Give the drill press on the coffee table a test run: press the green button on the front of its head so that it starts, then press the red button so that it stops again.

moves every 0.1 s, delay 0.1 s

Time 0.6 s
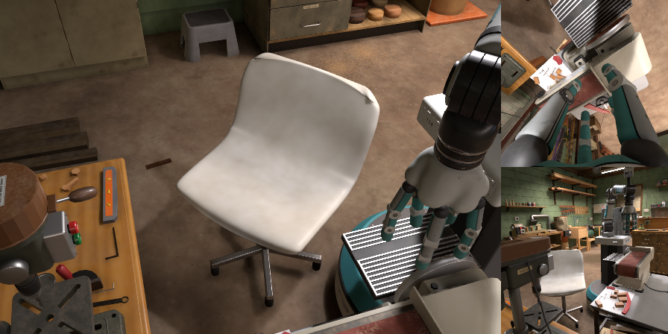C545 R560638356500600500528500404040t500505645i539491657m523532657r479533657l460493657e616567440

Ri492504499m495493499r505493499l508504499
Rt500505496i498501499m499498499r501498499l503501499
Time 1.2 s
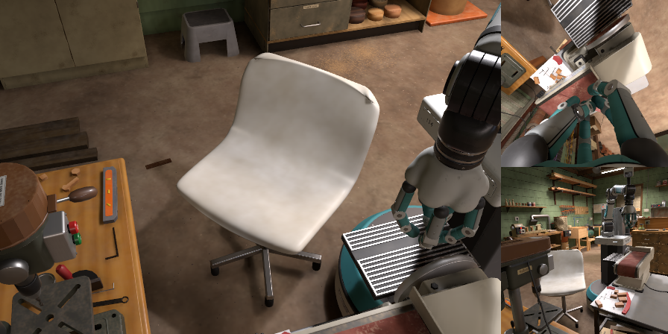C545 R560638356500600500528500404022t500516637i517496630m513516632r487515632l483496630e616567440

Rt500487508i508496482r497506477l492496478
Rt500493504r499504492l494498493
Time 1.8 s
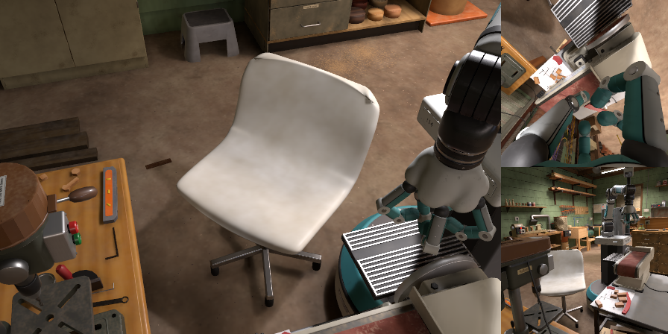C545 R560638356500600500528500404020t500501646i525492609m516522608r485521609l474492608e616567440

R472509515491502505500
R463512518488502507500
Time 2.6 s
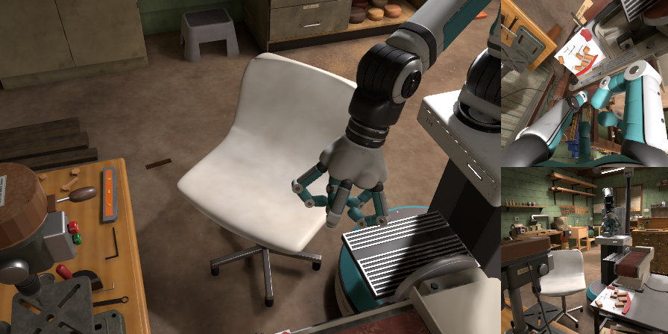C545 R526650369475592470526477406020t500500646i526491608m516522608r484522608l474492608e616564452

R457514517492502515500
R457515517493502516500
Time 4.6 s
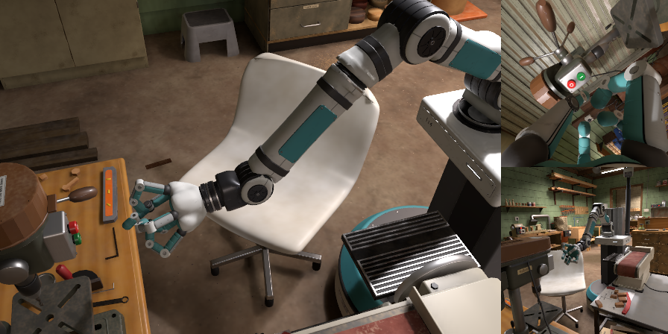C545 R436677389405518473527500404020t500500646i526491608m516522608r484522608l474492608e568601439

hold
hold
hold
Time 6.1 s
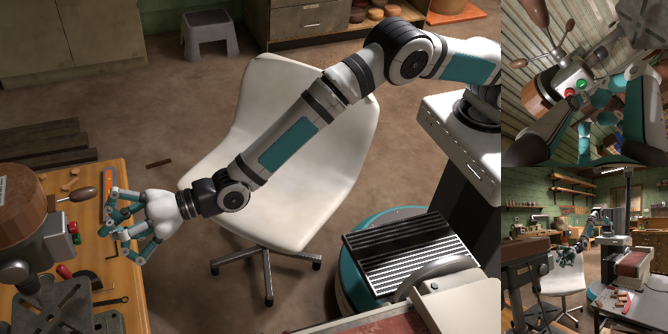C545 R424679385405518473527500404020t500500646i526491608m516522608r484522608l474492608e562613437

R485498497
R489499498
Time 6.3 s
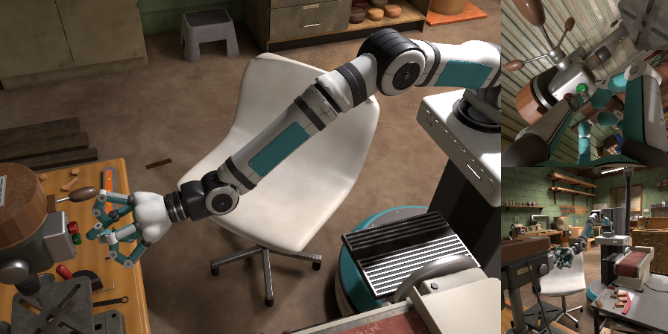C545 R419679384405518473527500404020t500500646i526491608m516522608r484522608l474492608e560618437

hold
hold
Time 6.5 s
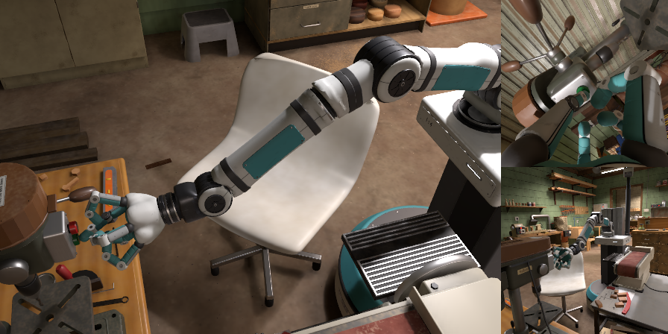C545 R416679383405518473527500404021t500501646i526491608m516522608r484522608l474492608e559621436

R507498502t500498501
R514496504t500497501
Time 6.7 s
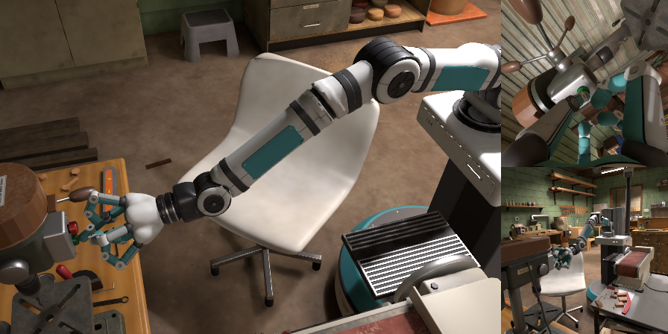C545 R416679383405518473527500404021t500502646i526491608m516522608r484522608l474492608e559622437

R516490505
R514484505t500499500
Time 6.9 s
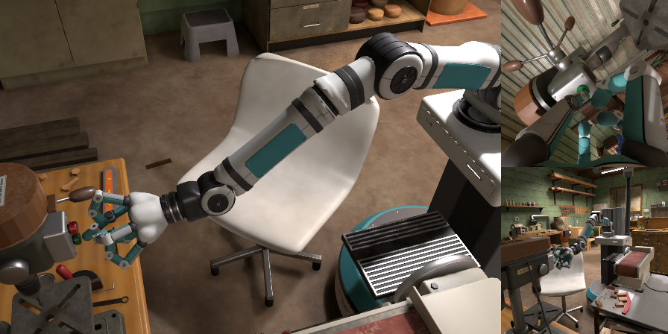C545 R420678384405518473528500404020t500500647i526491608m516522608r484522608l474492608e561615437

R509480504t500501500
R505481503
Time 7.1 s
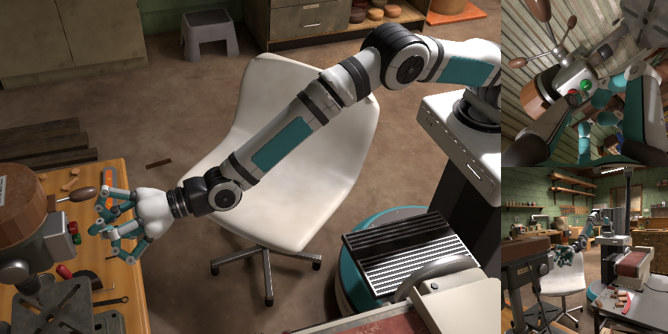C545 R422675384405518473528500404021t500499647i526491608m516522608r484522608l474492608e562613437

R502489502
hold
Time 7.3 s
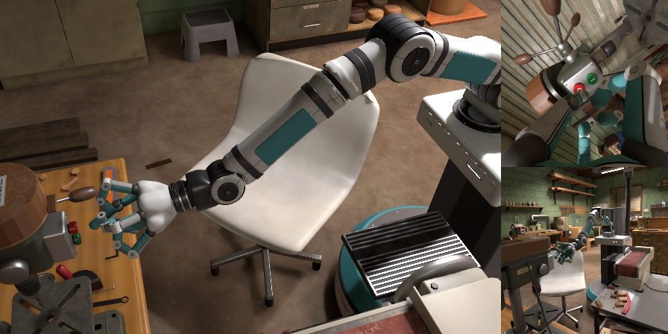C545 R423671385405517473528500404020t500500647i526491608m516522608r484522608l474492608e563610438

hold
hold
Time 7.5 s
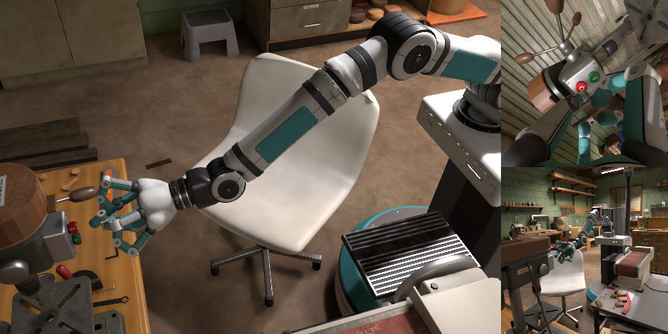C545 R423671385405518473527500404020t500500647i526491608m516522608r484522608l474492608e564609438

R501498501
hold
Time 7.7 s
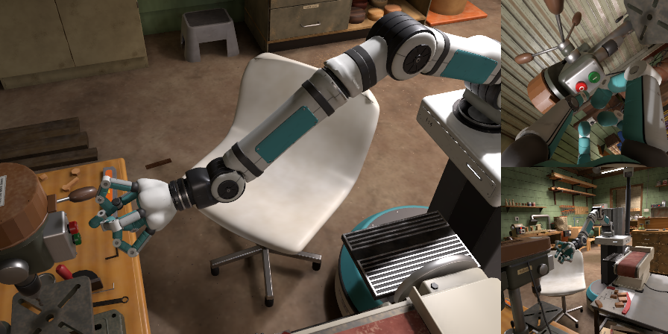C545 R423671385405518473527500404020t500500647i526491608m516522608r484522608l474492608e564609438

R501498502
hold
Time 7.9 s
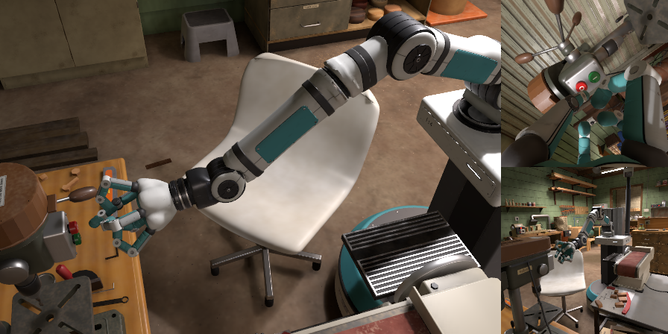C545 R423671385405518473527500404020t500500647i526491608m516522608r484522608l474492608e564609438

R501498502
hold
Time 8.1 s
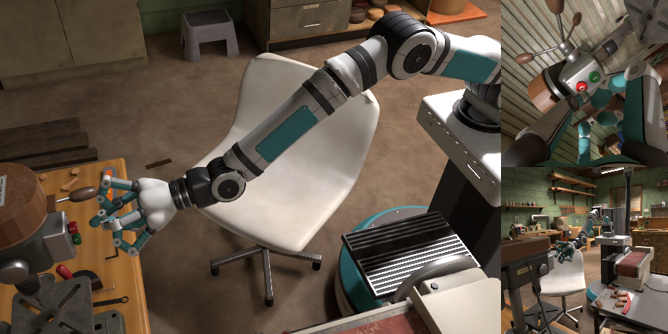C545 R423671385405518473527500404020t500500647i526491608m516522608r484522608l474492608e564609438

hold
hold
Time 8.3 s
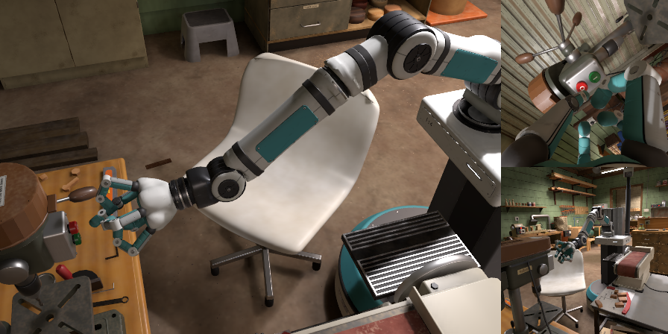C545 R423671385405518473527500404020t500500647i526491608m516522608r484522608l474492608e564609438

hold
hold
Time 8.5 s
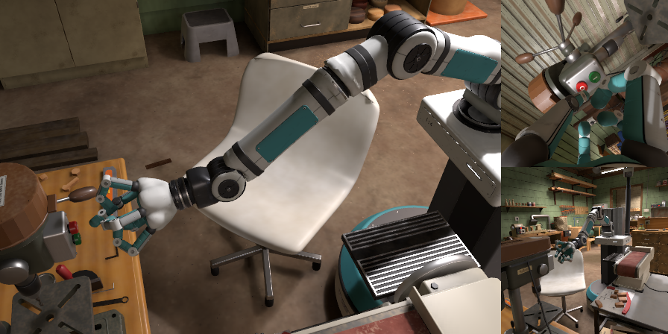C545 R423671385405518473527500404020t500500647i526491608m516522608r484522608l474492608e564609438

hold
hold
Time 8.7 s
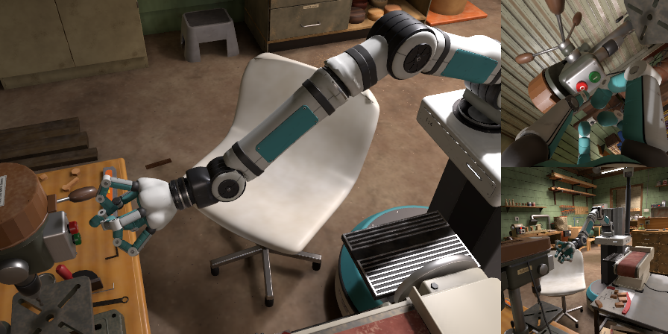C545 R423671385405518473527500404020t500500647i526491608m516522608r484522608l474492608e564609438

hold
hold
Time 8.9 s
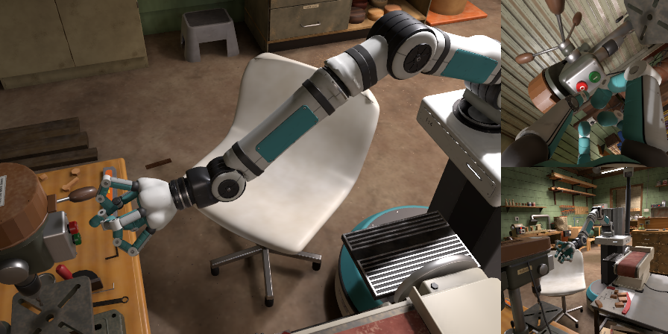C545 R423671385405518473527500404020t500500647i526491608m516522608r484522608l474492608e564609438

hold
hold
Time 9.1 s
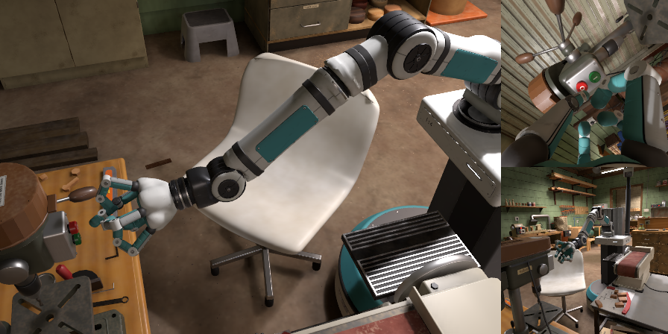C545 R423671385405518473527500404020t500500647i526491608m516522608r484522608l474492608e564609438

hold
hold
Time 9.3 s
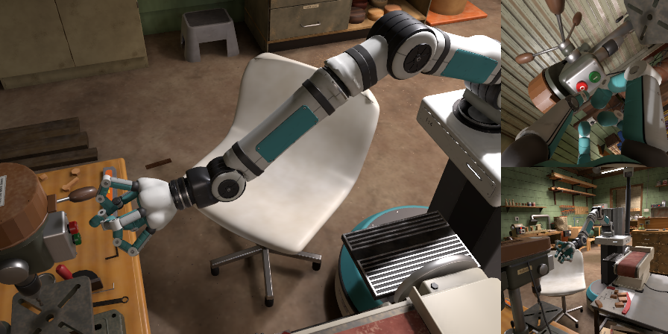C545 R423671385405518473527500404020t500500647i526491608m516522608r484522608l474492608e564609438

R500498501
R494498499
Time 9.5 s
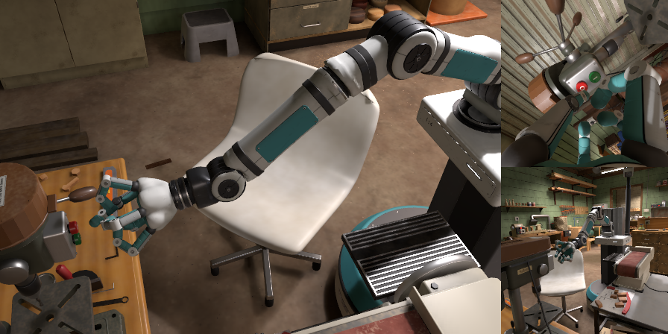C545 R423671385405518473527500404020t500500647i526491608m516522608r484522608l474492608e564609438

R487499497
R485500497
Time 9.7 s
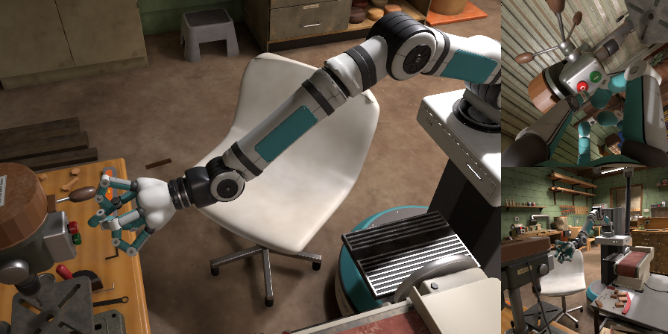C545 R422670385405518473527500404020t500500647i526491608m516522608r484522608l474492608e563610438

R488499498
R494498499
